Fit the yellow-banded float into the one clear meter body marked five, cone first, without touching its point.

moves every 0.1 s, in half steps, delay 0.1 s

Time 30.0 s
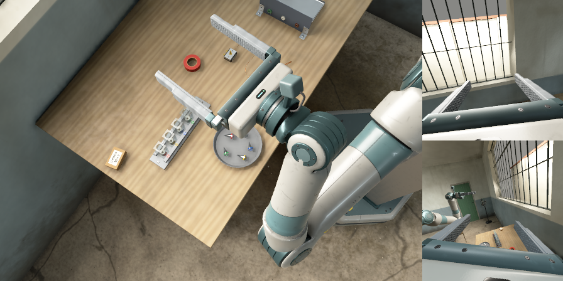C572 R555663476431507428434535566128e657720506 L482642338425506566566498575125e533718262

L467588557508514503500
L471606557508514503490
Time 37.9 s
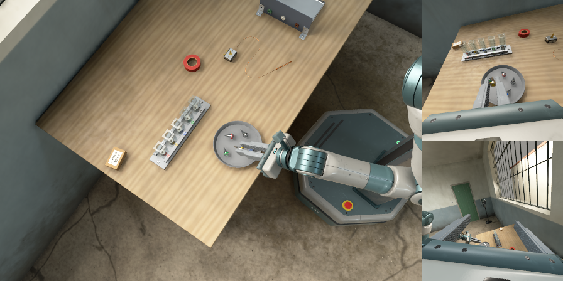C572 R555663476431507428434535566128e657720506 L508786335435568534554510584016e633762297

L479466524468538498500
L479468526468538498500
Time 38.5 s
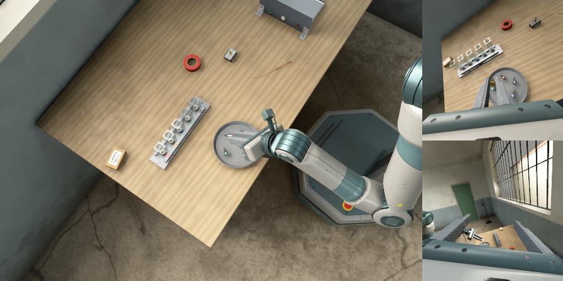C572 R555663476431507428434535566128e657720506 L502779342447578533577528557016e606763284

L475478529468538496500
L475478529468538496500
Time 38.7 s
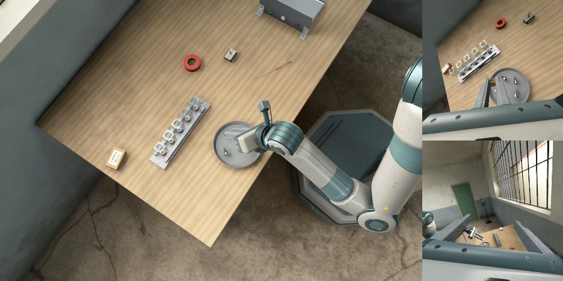C572 R555663476431507428434535566128e657720506 L500778344451582531583532545016e595761281

L474480531468538496500
L474482531468538496500
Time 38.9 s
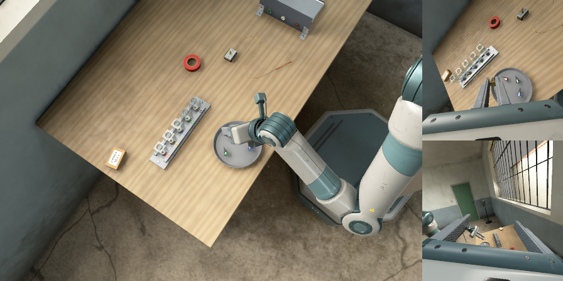C572 R555663476431507428434535566128e657720506 L498776347455585528588535533016e585759279

L472484531468538496500e360452478
L472484531468538496500e349428465
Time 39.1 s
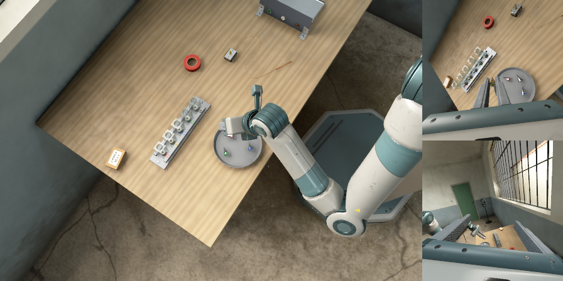C572 R555663476431507428434535566128e657720506 L495775350459588525591537520016e574757279

L472486531468538496500e340408458
L472488531468538496500e343398468
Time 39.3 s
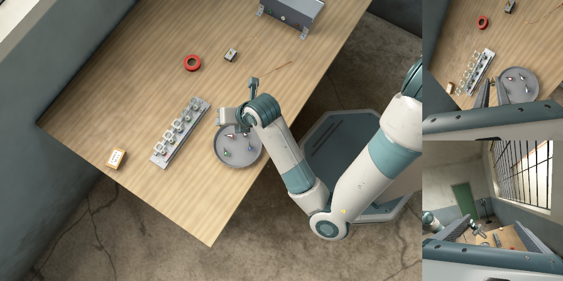C572 R555663476431507428434535566128e657720506 L493774352462590520592537507016e561750275

L474490531468540496500e349396483
L474490531468540496500e367408505
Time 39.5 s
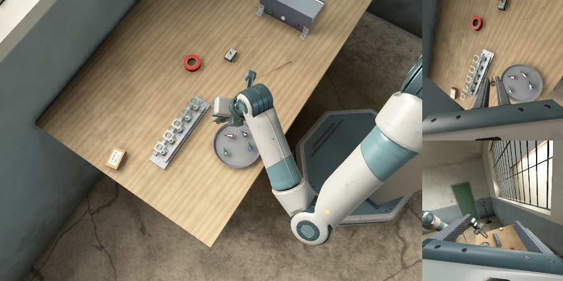C572 R555663476431507428434535566128e657720506 L490773355465592515593537493016e548741273

L474492531470538497500e379416523
L474494533470538497500e390422534
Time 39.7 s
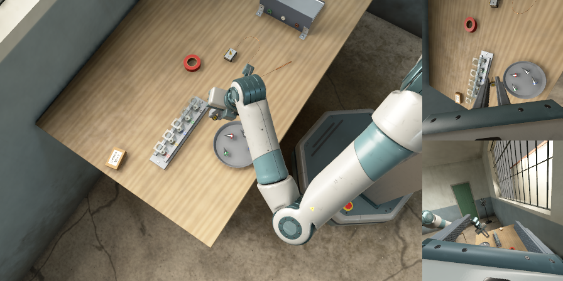C572 R555663476431507428434535566128e657720506 L488773358467594511592534479016e538734274

L472494531468538496500e400432545
L472494531468538496500e413440555
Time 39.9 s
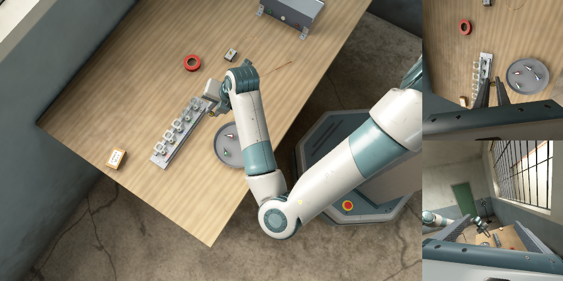C572 R555663476431507428434535566128e657720506 L486773360469595505589531467016e529728277

L472496531468538496500e427454562
L472498531468538496500e434458565
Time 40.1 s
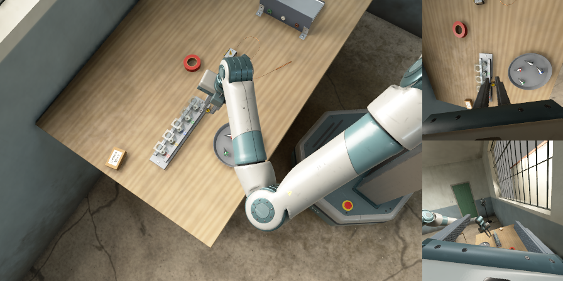C572 R555663476431507428434535566128e657720506 L483773363470595500585526455016e523724282

L472500531468538496500e436458567
L470500531468538498500e440458568
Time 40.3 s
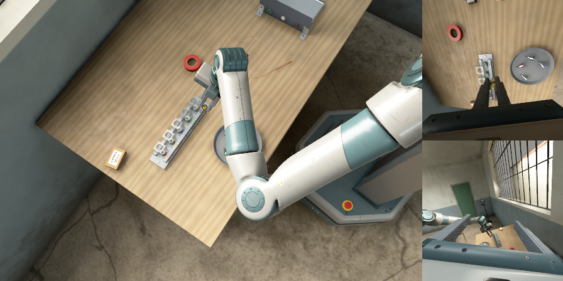C572 R555663476431507428434535566128e657720506 L481773365471596494580521443016e518720287

L470502531470538499500e448462571
L473502529470536497500e454466569
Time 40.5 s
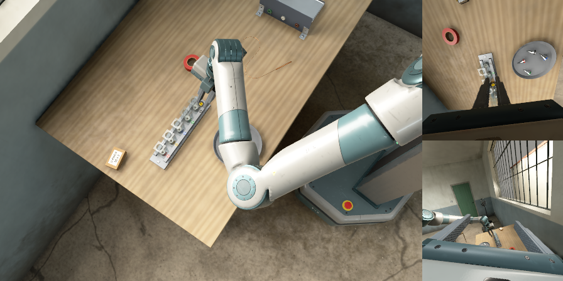C572 R555663476431507428434535566128e657720506 L478773368471595488573515433016e513717292

L475504527472534497500e463474564
L479504524476528497500e469478559
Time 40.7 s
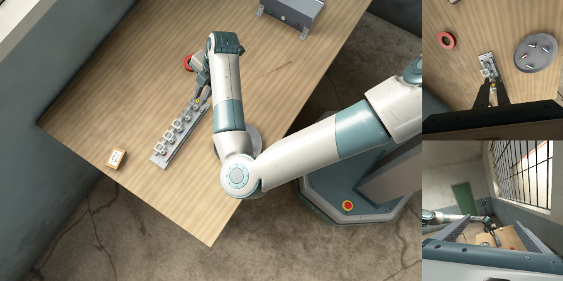C572 R555663476431507428434535566128e657720506 L476774370470594483566508425016e510714298

L486504517482522500500e477480544
L491500511488516501500e482482530
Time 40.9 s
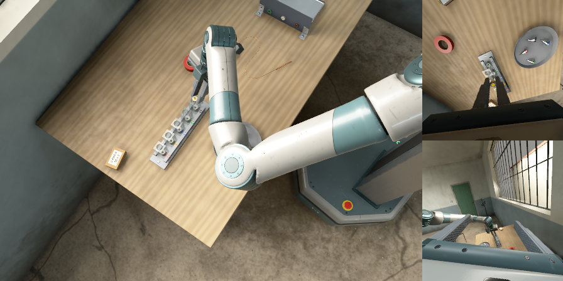C572 R555663476431507428434535566128e657720506 L474775372470593480561503421016e508713301

L495500506e490488519
hold
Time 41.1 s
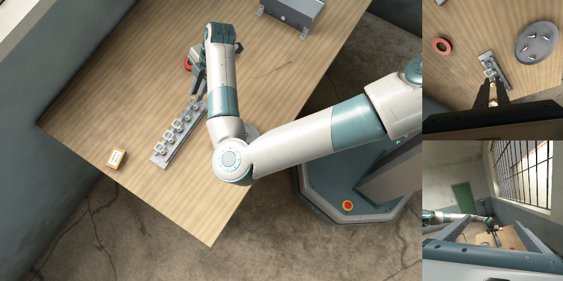C572 R555663476431507428434535566128e657720506 L473775373469592478558501418016e507711303

hold
L502498500500500500500
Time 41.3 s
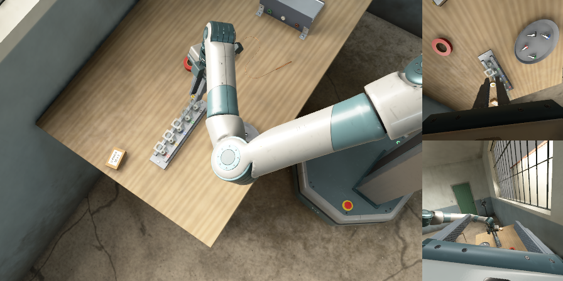C572 R555663476431507428434535566128e657720506 L473775373469592478557500418016e506711303

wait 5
L504496500
hold
hold
hold
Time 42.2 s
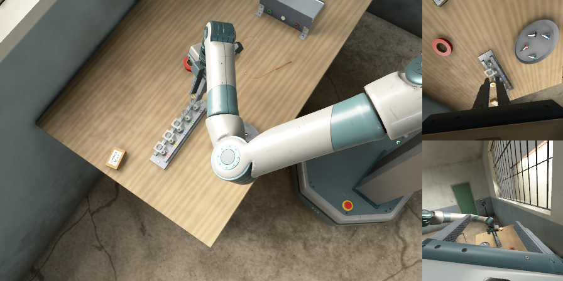C572 R555663476431507427434535566128e657720506 L473775373469592478558500418016e506711303

L499504506
L497510512
L497516512498500500500
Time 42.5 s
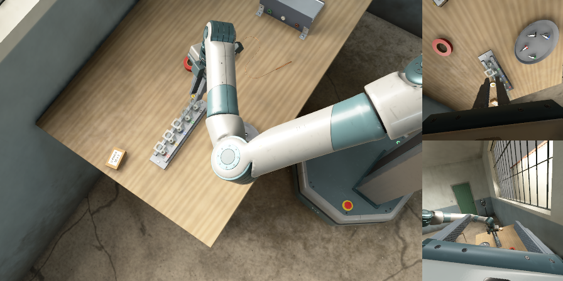C572 R555663476431507427434535566128e657720506 L473775374469592478558500418016e506711304

L499516510
L500518504
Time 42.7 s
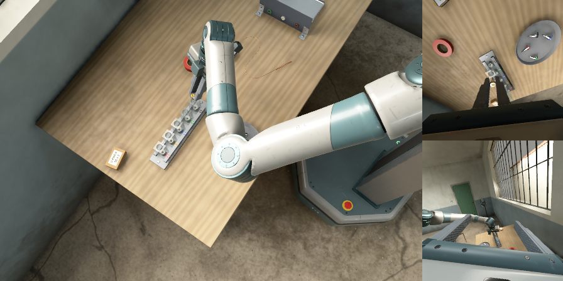C572 R555663476431507428434535566128e657720506 L473777375469592478558500418016e506712306

L502520500
L502524498
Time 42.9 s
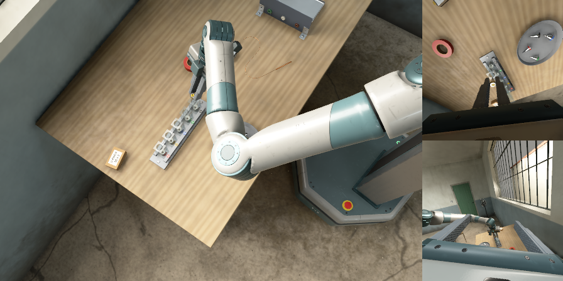C572 R555663476431507428434535566128e657720506 L472778375469592477558499418016e507713306

L504524498
L502524500
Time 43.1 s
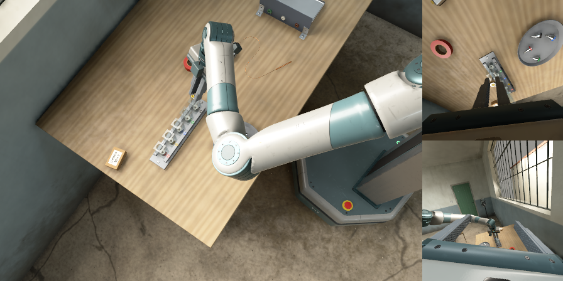C572 R555663476431507427434535566128e657720506 L472780375469592477558499418016e507714306

L502520500
L502512500
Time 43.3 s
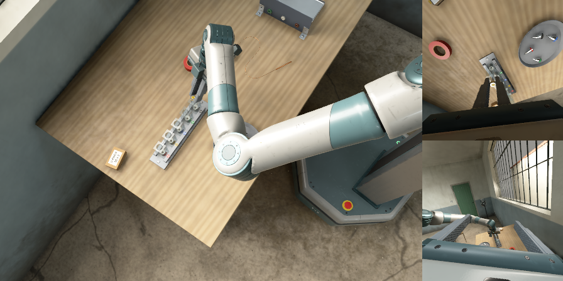C572 R555663476431507428434535566128e657720506 L472783375469592477558499418016e507714306

L502506498
hold
